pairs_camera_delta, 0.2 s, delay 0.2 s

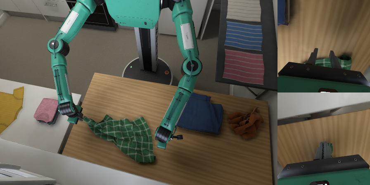R -394 182 1207, 9 44 89, 23 -88 41, 2. L 149 304 1099, 10 44 89, -24 88 -40, 38. Base. Camera 1984, -9 -43 -90

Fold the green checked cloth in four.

R: position x=-1 y=+0 z=-1 grip=-2 | L: position x=+0 y=+0 z=+0 rotation rx=-0.1 ry=+0.0 rz=-0.1 | base forward=+0 left=+0 turn_left=+0.0
